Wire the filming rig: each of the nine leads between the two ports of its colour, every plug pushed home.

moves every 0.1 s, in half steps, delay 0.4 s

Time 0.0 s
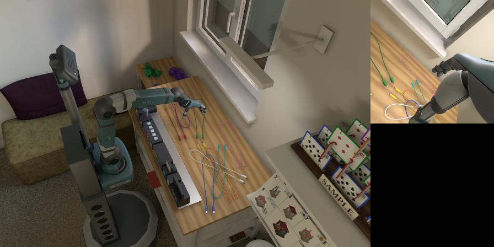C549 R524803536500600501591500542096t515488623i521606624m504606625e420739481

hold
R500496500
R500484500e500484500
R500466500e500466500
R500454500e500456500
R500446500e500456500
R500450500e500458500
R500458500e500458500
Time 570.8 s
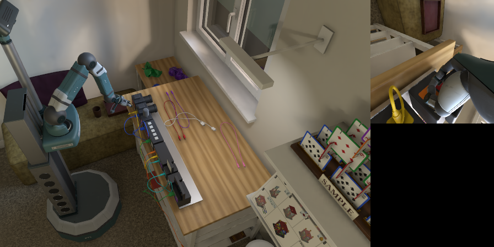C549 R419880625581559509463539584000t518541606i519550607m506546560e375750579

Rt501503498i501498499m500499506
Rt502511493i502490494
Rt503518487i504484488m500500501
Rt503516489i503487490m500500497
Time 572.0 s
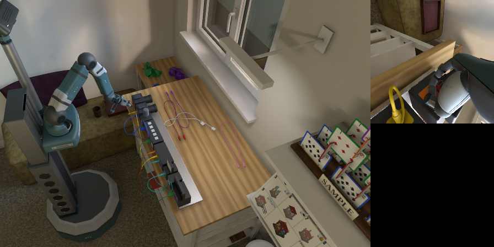C549 R419880625581558509463539584000t518540605i521550606m506544563e375750579

Rt503519488i504483488m500500502
Rm500501498
Rt502514491i503488492m500500497
Rt502510494i503492495
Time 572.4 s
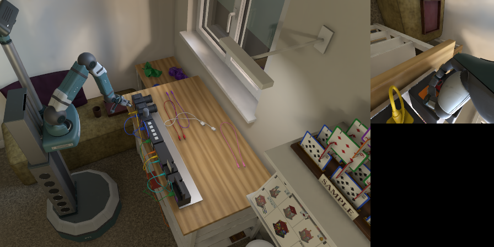C549 R419880625581559509463539584000t517539605i520552606m506544564e375750579

Rt501505497i502496498m500501497
Rt501501499i501500500m500501497
Rt500498500i500502501m500501498
Ri499503501m500499502
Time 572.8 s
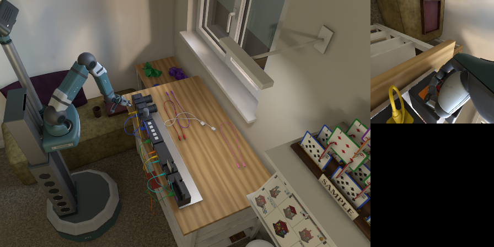C549 R419880625581559509463539584000t517540605i520551606m507545564e375750579

Rm500499504
Rt501505498i501496498m500499506
Rt502514492i502488492
Rt503520487i503482486m500500501
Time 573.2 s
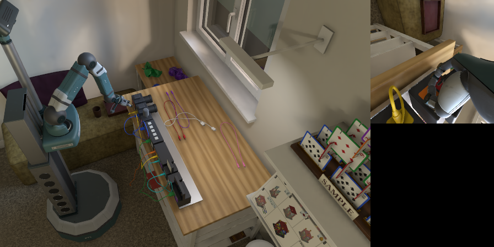C549 R419880625581558509463539584000t518540605i521551606m507545561e375750579

Rt503515490i503486490m500500497
Rt502511493i503489493
Rt502507496i502493496m500500497
Rt501502498i501497498m500500497
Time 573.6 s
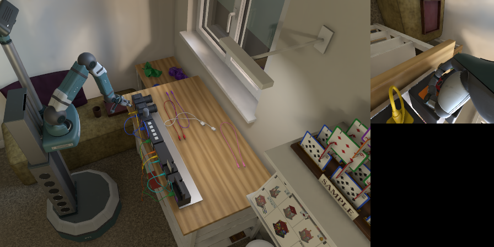C549 R419880625581558509463539584000t518541604i521551606m507544566e375750579

Rt501498501i501502501
R499500498t500497501m500501499
R490496495498498501500t500493502i500508502m500500503
R479492489497498503500t499487502i498515502m500498507
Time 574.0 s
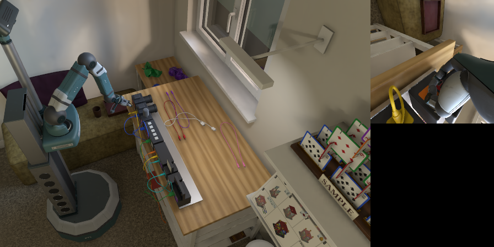C549 R419880625581559509463539584000t517541604i519551606m507544563e375750579

R466488479495496504500t500485501i498518501m500499511
R455482473494498508500t500488502i498513500m500501508
R447474464490504516500t500494500i498506499m500501506
R446468454490514525500i499501499
